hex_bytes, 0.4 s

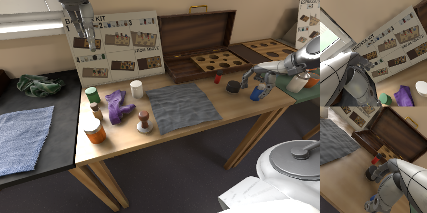R 375 365 462, 0 100 0, -44 0 90, 59, tips 12 13 134, 25 89 135, 6 88 135, -11 43 71. L -214 170 471, 0 100 0, 44 0 -90, 104, tips 9 10 133, 25 -112 135, 6 -113 135, -11 -113 131. Base. Head -26 44. Camera 426, 0 70 71, 100 0 0

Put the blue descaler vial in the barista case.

61A7F38718008008006D2800800800800800800800800800800800800800800800800800800000800800800800800800800800800800800800800800800800800
